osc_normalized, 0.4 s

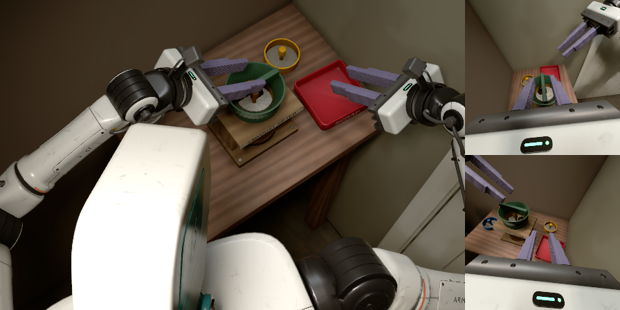R 407 -429 1024, 74 32 -59, 40 -92 0, 33. L 464 -263 1052, 19 -80 -56, -97 -23 0, 40. Base. Camera -73 -21 2045, 37 -15 -92, -36 -93 0

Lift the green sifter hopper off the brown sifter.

[0.000, 0.000, 0.000, 0.000, 0.000, 0.000, 0.49, 0.028, -0.068, -0.171, 0.000, 0.000, -0.007, 0.37, 0.000, 0.000, 0.000]
